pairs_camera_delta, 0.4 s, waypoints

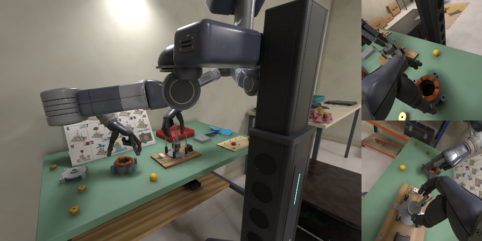R -25 60 809, 17 98 7, -85 18 -49, 52, tips 15 13 124, 24 80 125, 6 80 126, -10 42 59, -22 40 54. L -238 136 712, 3 100 -5, -100 3 -5, 96, tips 15 12 123, 24 -106 124, 6 -106 126, -10 -40 66, -21 -39 59. Base. Camera 388, -2 -97 -26

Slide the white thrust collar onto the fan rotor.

R: position x=+22 y=-72 z=-15 rotation rx=+0.6 ry=-6.9 rz=-1.2 grip=+1 thumb thumb_x=+0 thumb_y=-1 thumb_z=+0 index index_x=+0 index_y=+1 index_z=+0 middle middle_x=+0 middle_y=+1 middle_z=+0 ring ring_x=+0 ring_y=-1 ring_z=+3 little little_x=+1 little_y=-1 little_z=+5 | L: position x=+0 y=+0 z=+0 rotation rx=+0.0 ry=+0.0 rz=+0.0 thumb thumb_x=+0 thumb_y=+0 thumb_z=+1 index index_x=+0 index_y=+0 index_z=+0 middle middle_x=+0 middle_y=+0 middle_z=+0 little little_x=+0 little_y=-1 little_z=-1 | base forward=+0 left=+0 turn_left=+0.0
